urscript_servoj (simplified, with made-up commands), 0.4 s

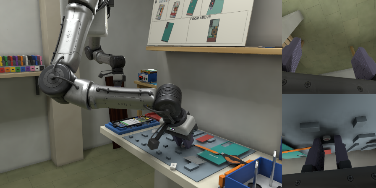R joints -19 28 23 98 61 -72 -61, 340 -468 21, 42 35 -84, -64 77 0, 22. L joints -19 52 -45 139 17 -86 62, 140 235 49, 0 0 -100, 0 100 0, 94. Torso joints 459. Base. Camera 122 -1128 314, 11 97 -21, 99 -11 1
right: servoj([-0.3339, 0.4894, 0.4012, 1.7031, 1.0627, -1.2483, -1.0627])
right: rq_move(195)
left: servoj([-0.3330, 0.9060, -0.7888, 2.4201, 0.2971, -1.5078, 1.0796])
left: rq_move(0)
set_torso([0.459])
set_base([0.000, 0.000, 0.0000])

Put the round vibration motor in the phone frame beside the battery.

right: servoj([-0.3338, 0.4896, 0.4012, 1.7045, 1.0626, -1.2489, -1.0617])
right: rq_move(212)
set_base([0.000, 0.000, -0.0002])
